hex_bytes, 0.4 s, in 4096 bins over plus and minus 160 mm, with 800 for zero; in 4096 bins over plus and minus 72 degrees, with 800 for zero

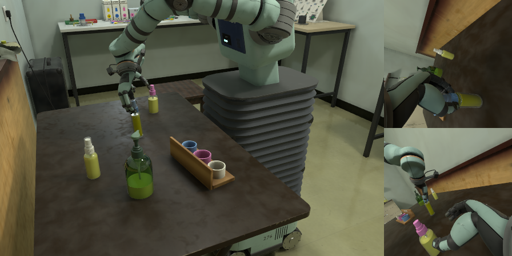R -213 405 1207, 65 35 -67, -73 4 -69, 51, tips 13 7 104, 18 71 105, 3 71 106. L -194 395 948, 34 94 -4, 12 0 99, 17, tips 13 -24 104, 20 -53 105, 5 -53 105. Base. Camera 1235, 0 44 90, 100 1 0

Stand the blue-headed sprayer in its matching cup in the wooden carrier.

7334B45228008008005D0800800800800800800800800800800800800800800800F95800800800800800800800800800800800800
